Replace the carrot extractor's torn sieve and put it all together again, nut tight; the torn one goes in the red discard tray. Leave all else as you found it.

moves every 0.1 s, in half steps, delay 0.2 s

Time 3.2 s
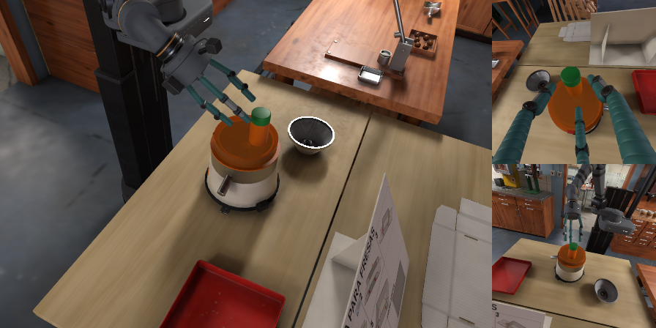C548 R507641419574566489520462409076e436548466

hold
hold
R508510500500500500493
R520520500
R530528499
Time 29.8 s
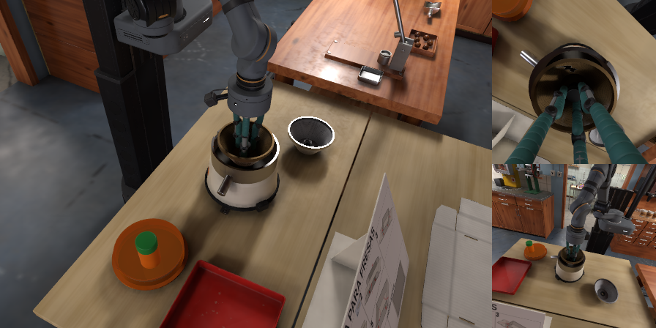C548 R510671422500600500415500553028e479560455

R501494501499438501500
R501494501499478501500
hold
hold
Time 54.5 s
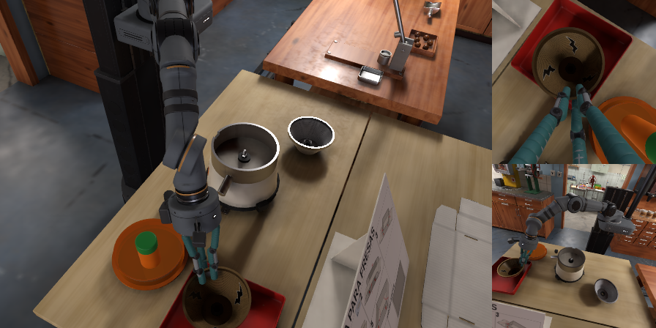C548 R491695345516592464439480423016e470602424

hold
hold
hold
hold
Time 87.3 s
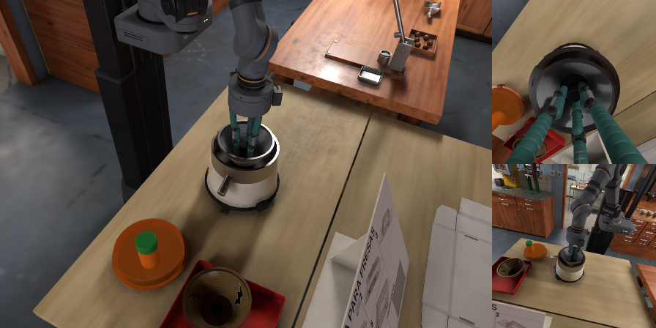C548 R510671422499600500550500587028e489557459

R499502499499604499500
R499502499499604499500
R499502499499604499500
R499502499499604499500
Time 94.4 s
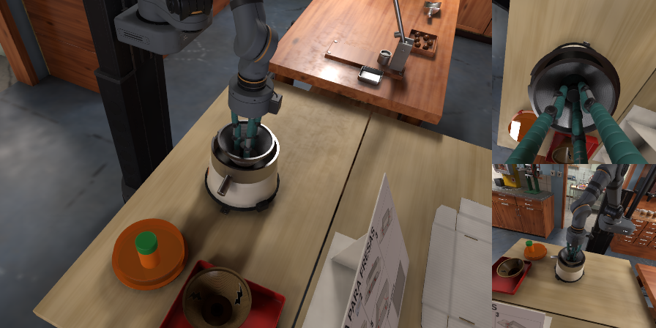C548 R510671422499600500584501554028e490557460

R499500499499610499500
R499500499499610499500
R499500499497608497500
R499500499497608497500
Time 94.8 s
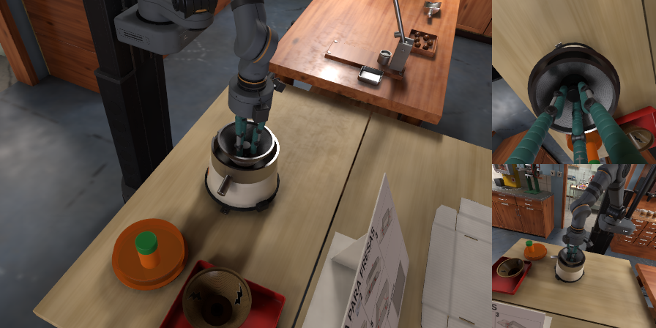C548 R510671422499600501597501474028e492558461

R499500499499610499500
R499502499499610499500
R499502499499610499500
R499502499499608499500
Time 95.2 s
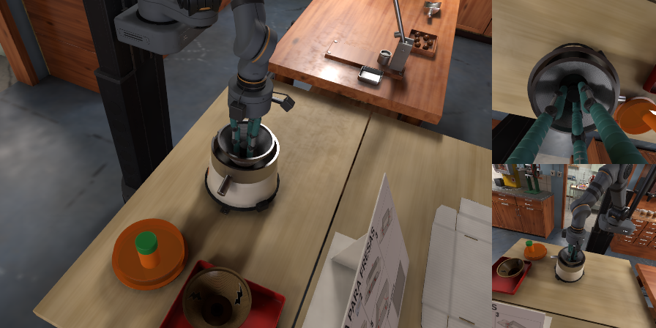C548 R510671422500600500546500411028e493559463

R499502499499608499500
R499500499499608499500
R499500499499610499500
R499500499499610499500
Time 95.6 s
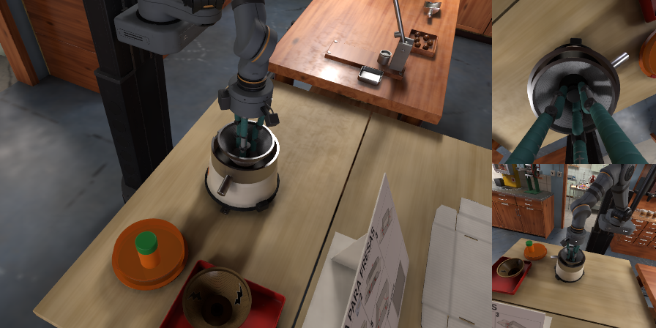C548 R510671422499600500465500406028e494560465

R499500499499602499500
R499500499499562499500
R499500499499520499500
hold
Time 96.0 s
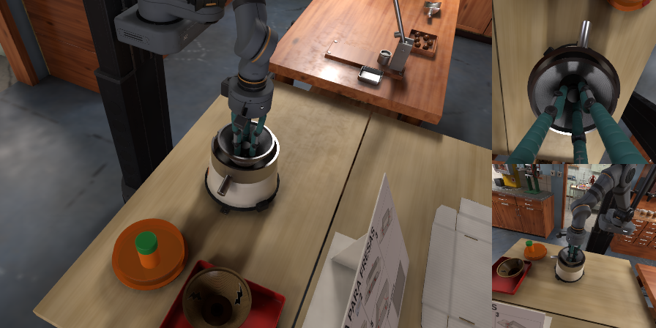C548 R510671422499600500410499457028e496562466

R499500499499500499500
R500500500500500500500
hold
hold
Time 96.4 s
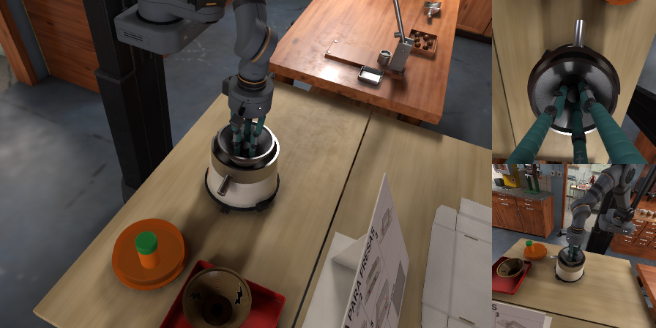C548 R510671422499600500408499461028e496562466

hold
R499500499500492500511
R499500499499478499500
R499500499499446499500
R500500500500414500500
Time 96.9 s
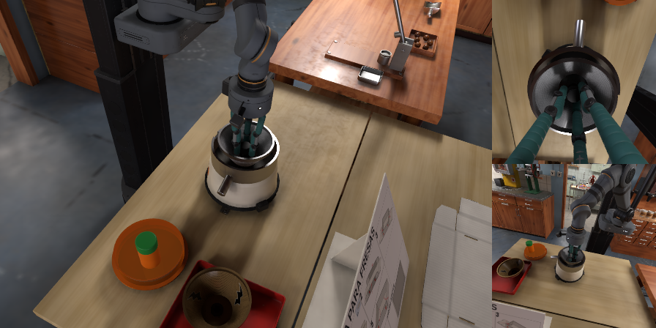C548 R510671422499600500409499459030e496562466

R500502500501398501500
R500500500500396503500
R500500500499396501500
R501500501500396500500
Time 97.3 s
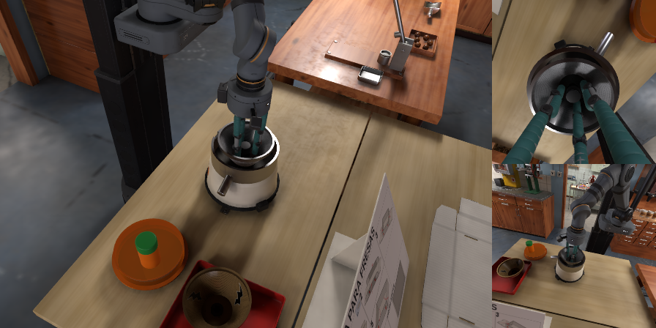C548 R510672421500600500446500416039e495561465

R500500500501394501500
R500500500501396501500
R500500500500396500500
R500500500500396500500
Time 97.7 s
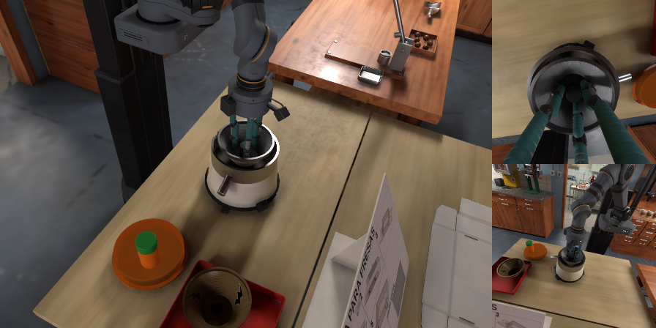C548 R510672422499600500523500403039e494560464

R500500500501396501500
R500500500501396501500
R500500500500396500500
R500500500500396500500
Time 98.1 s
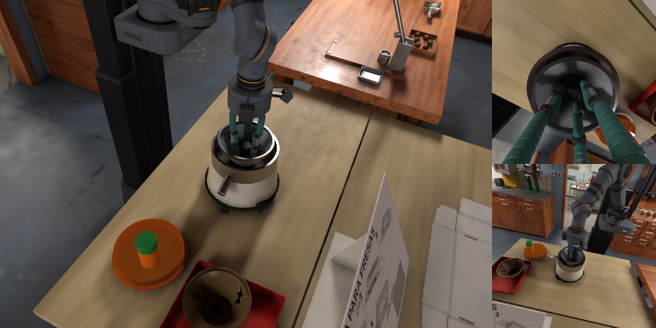C548 R510672422499600500586500449039e493559463

R500500500501396501500
R500500500501396501500
R500500500500396500500
R500500500500396500500
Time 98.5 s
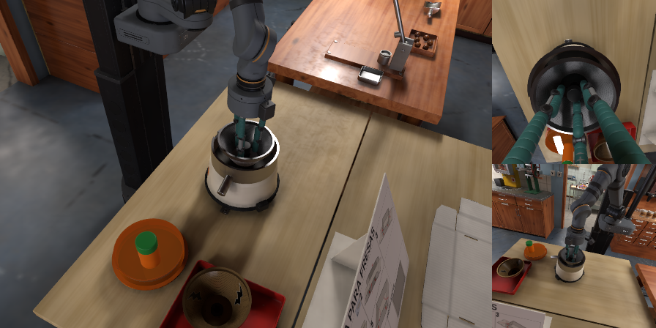C548 R510672422500600500597501525039e491558461

R500500500501396501500
R500500500501396501500
R500500500500396500500
R500500500500396500500
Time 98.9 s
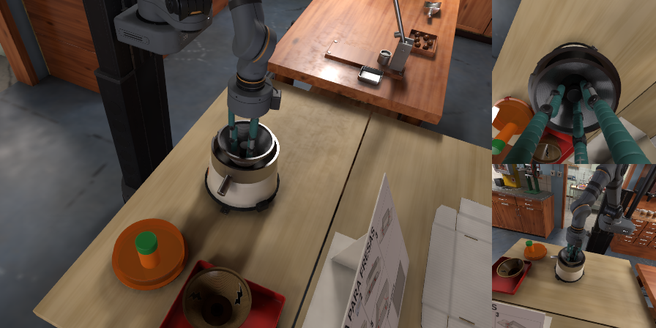C548 R510671422500600500549500587039e490557460

R500500500499396501500
R501500499499396501500
R500500500501396501500
R500500500501396501500
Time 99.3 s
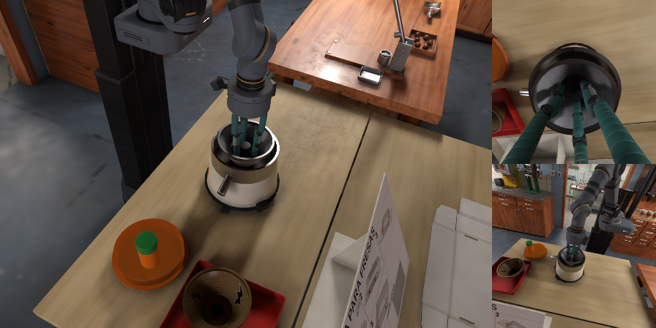C548 R510672422500600500472500596039e488557459

R500500500500394500500
R500500500500404500461
R500500500500446500500
R500500500500498500500
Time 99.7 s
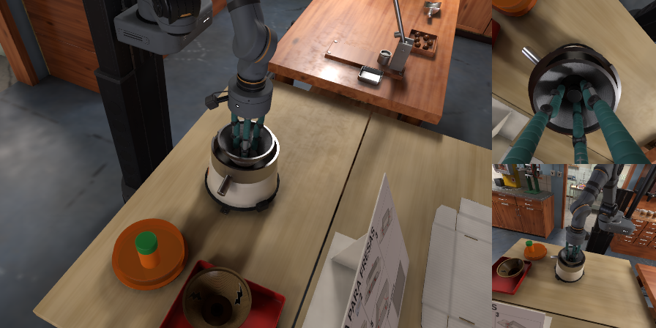C548 R510672421500600500412500547039e486557457

R500500500500552500500
R500500500500592500500
R500500500500606500500
R500500500499608499500
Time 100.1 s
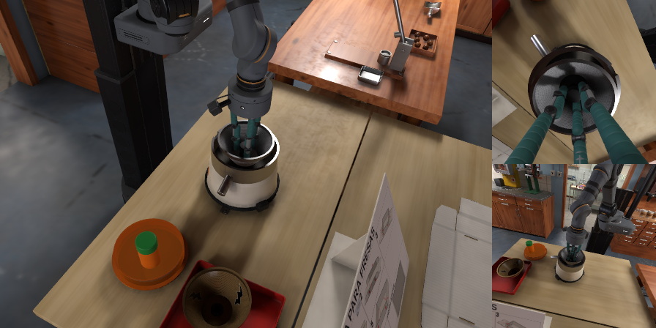C548 R510671422500600500409500541029e486557457

R499500499499608499500
R499500499500608497500
R499500499500608497500
R499500499499608499500
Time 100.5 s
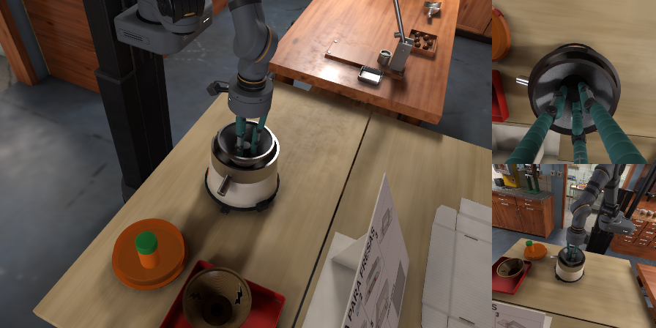C548 R510672422499600500467500595028e488557458

R499500499499608499500
R499500499499608499500
R499500499499608499500
R499500499499608499500
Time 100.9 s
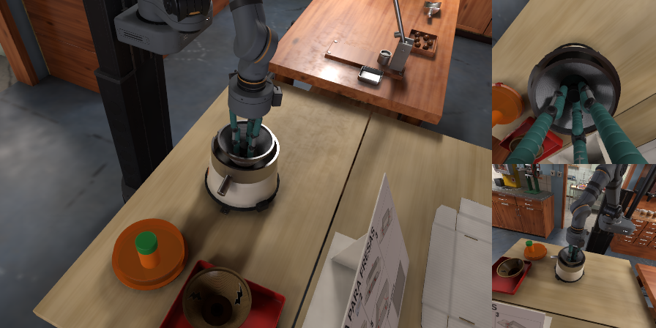C548 R510672422499600500548500588028e490557459

R499500499499608499500
R499500499499608499500
R499500499499608499500
R499500499499608499500
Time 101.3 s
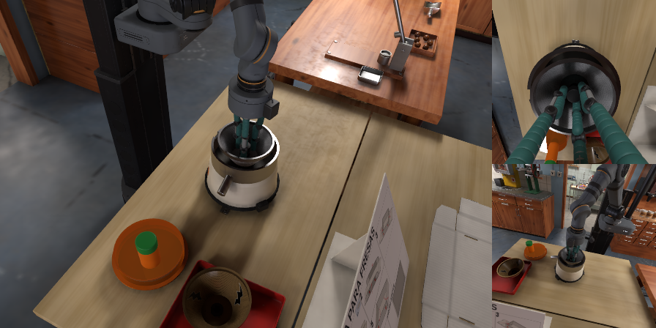C548 R510672422499600501597500525028e491558461

R499500499499608499500
R497500497499608499500
R497500497497608500500
R497500497497608500500
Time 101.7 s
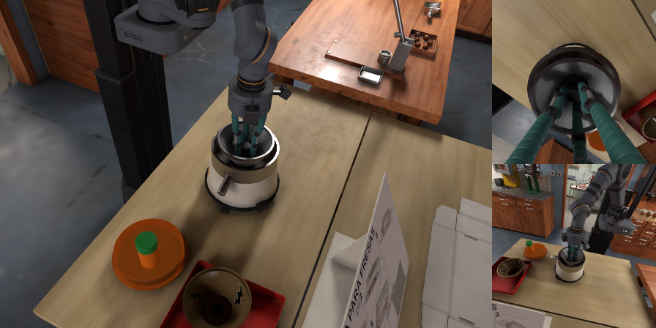C548 R510672422500600501584501445028e493559462

R499500499499608499500
R499500499499608499500
R499500499499608499500
R499500499499608499500
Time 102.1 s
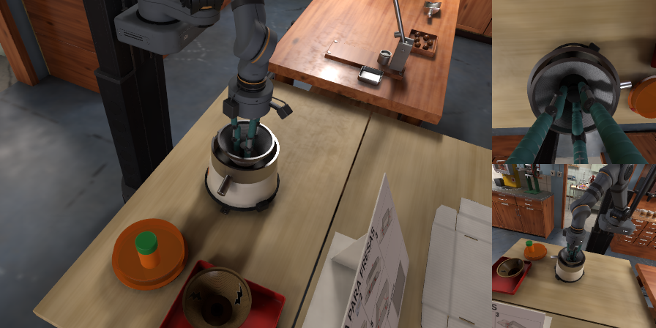C548 R510672422500600500517500401028e494560464

R499502499499596499500
R499502499500584500500
R496502498500568500500
R496502498500550500500
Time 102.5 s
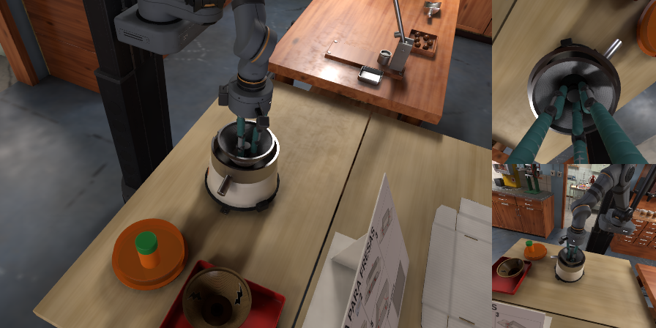C548 R510672422500600500445500417029e495561466

R499502499500532500500
hold
hold
R500500500500500500500
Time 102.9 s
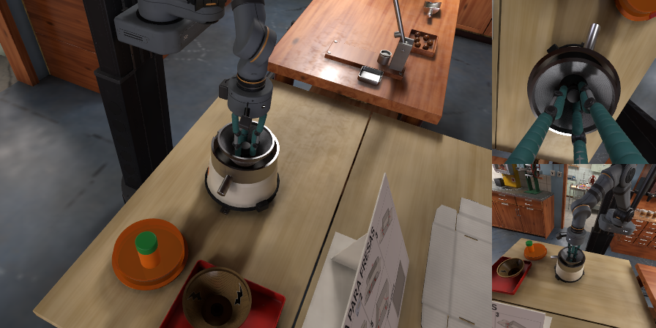C548 R510672422500600500418500442028e495562466

hold
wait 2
R499500499500500500512
hold
R499500499500502500500
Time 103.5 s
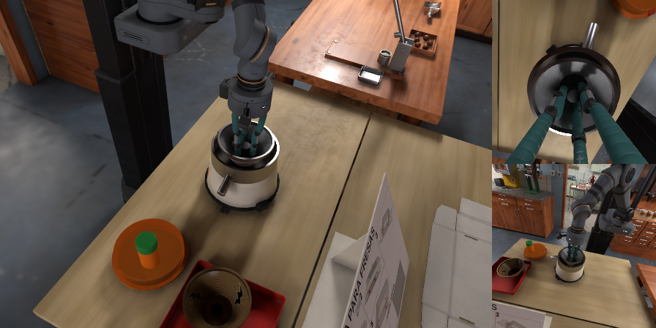C548 R510672422500600500418500443028e495562466

hold
hold
hold
R500486500
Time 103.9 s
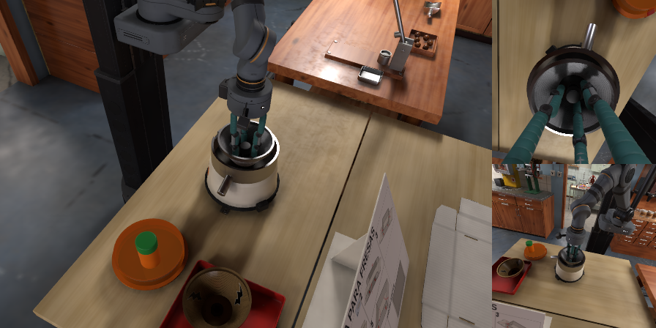C548 R510672421500600500417500444040e495562466

R500468500499498499500
R500446500494496497500
R494432497492494494536
R478436485486490491500
R455450468482488490500
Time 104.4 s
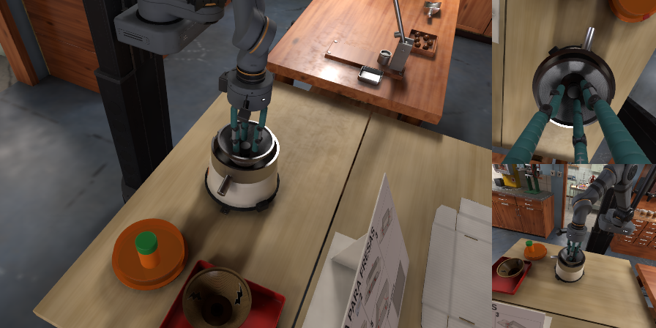C548 R510665421501600497418499443040e494558470

R432466452479486490500
R416480442478484488500
R412492437475484488500
R412502437473484490500
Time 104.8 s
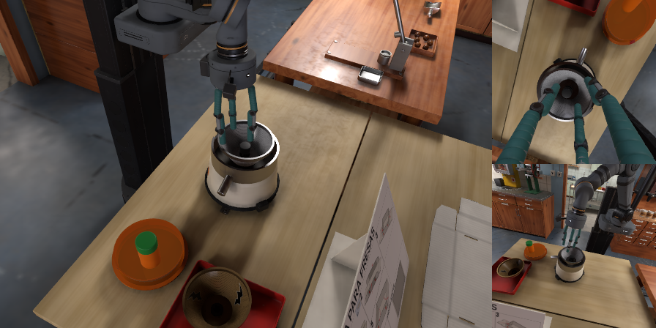C548 R501654415509598484424497436065e485551476

R415510440475484491500
R418516443475484491500
R422520445473486492500
R425524445473486492500
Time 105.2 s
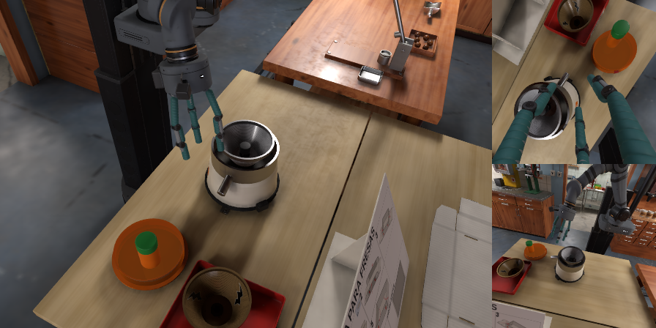C548 R482654401521592468431491428076e472550472

R426530440472486494500
R425536436470486492500
R426544435469486494500
R434550433469488494500
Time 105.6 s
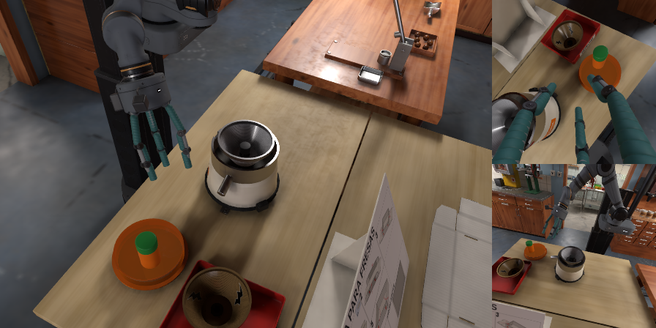C548 R465659389530583453438480424076e458558464

R452554435473490495500
R469554438477492497500
R493542455484496498500
R509528472
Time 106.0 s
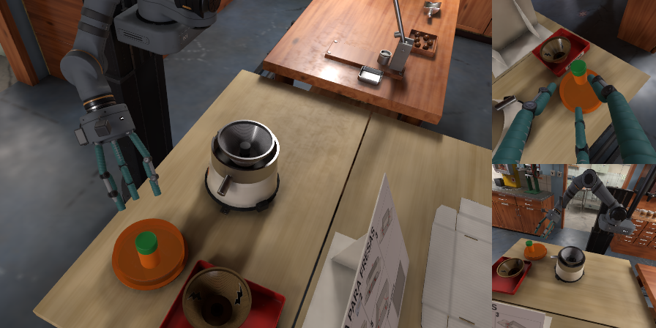C548 R450670374539570440444467424076e442575453

R516512488
hold
hold
R500500500
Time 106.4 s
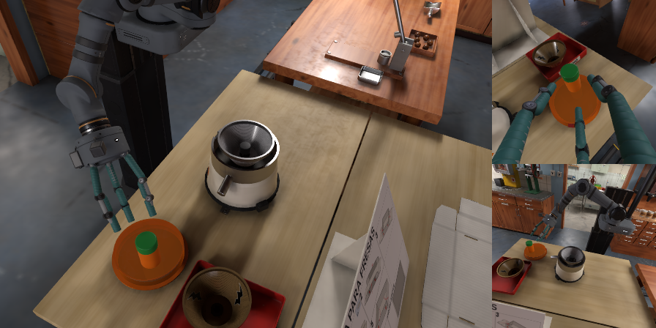C548 R450676367541566436445462426076e440585449

hold
hold
R507508493500498500493
R515516483
R520526475
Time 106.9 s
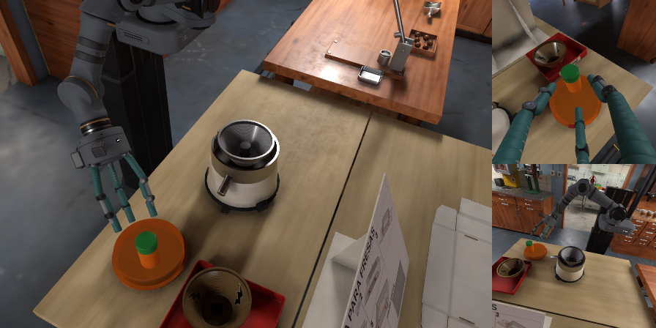C548 R450676367541566436445462426076e440585449

R523530469
R523530469500500500500
R520528472
R513522479
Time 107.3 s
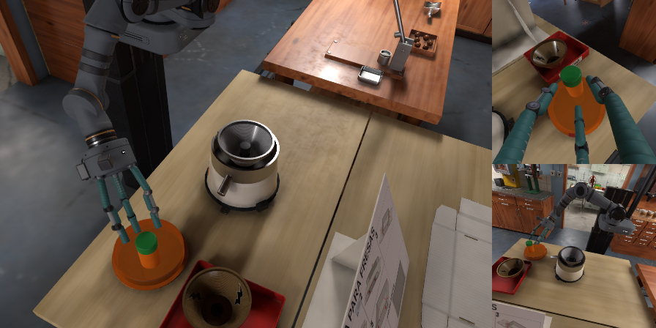C548 R454682362541566437446462425069e442590445

R509514486500500500492
R503506494
R499504501
hold
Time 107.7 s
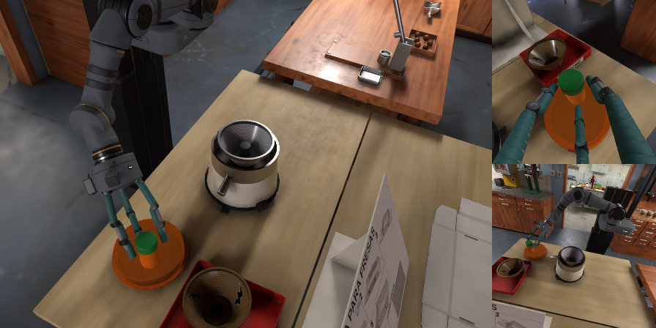C548 R457687357542566437446462425068e443595441

hold
hold
R500500500500500500460
R499502501500500500460
